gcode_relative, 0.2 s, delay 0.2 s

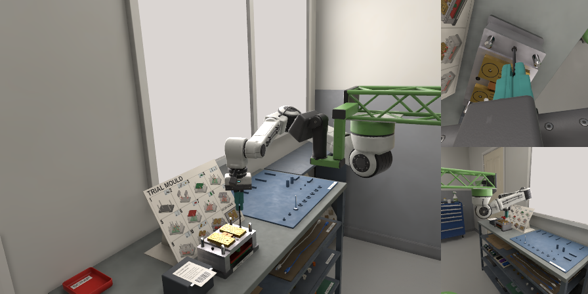R 716 268 170, 0 0 -100, -83 -56 0, 4. Base. Camera 59 1229 717, 58 -77 -26, -81 -59 -6

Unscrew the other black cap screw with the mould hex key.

G91 G1 X0.0 Y0.0 Z0.0 A-0.1 B0.0 C22.0 S0.0
